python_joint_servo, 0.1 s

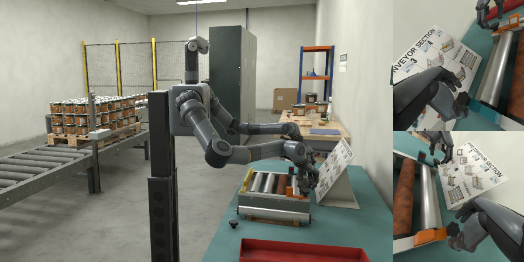R joints 29 45 -42 98 51 -54 3, 605 -153 128, -1 -1 -100, 76 65 -1, 48, tips 16 15 123, 26 79 125, 6 79 125, -13 40 66. L joints 29 32 -25 85 53 -62 -19, 647 185 129, 0 0 -100, -73 69 0, 48, tips 16 -15 123, 26 -79 125, 6 -79 124, -13 -40 66. Torso joints 810. Base. Camera 354 -1618 666, -17 97 -19, 99 17 -1
right.servo_j([0.508, 0.783, -0.724, 1.706, 0.892, -0.937, 0.048])
right.gripper.move(0.048)
right.move_thumb(0.016, 0.015, 0.123)
right.move_index(0.026, 0.079, 0.125)
right.move_middle(0.006, 0.079, 0.125)
right.move_ring(-0.013, 0.040, 0.066)
left.servo_j([0.506, 0.563, -0.440, 1.476, 0.917, -1.087, -0.330])
left.gripper.move(0.048)
left.move_thumb(0.016, -0.015, 0.123)
left.move_index(0.026, -0.079, 0.125)
left.move_middle(0.006, -0.079, 0.124)
left.move_ring(-0.013, -0.040, 0.066)
torso.move(0.810)
base.move(0.000, 0.000, 0.000)

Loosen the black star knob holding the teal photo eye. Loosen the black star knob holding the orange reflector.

right.servo_j([0.498, 0.766, -0.737, 1.677, 0.879, -0.910, 0.035])
right.gripper.move(0.033)
right.move_thumb(0.017, 0.021, 0.123)
right.move_index(0.025, 0.071, 0.125)
right.move_middle(0.006, 0.071, 0.125)
right.move_ring(-0.013, 0.040, 0.067)
left.servo_j([0.501, 0.551, -0.449, 1.443, 0.915, -1.058, -0.351])
left.gripper.move(0.032)
left.move_thumb(0.016, -0.021, 0.123)
left.move_index(0.025, -0.071, 0.125)
left.move_middle(0.006, -0.068, 0.124)
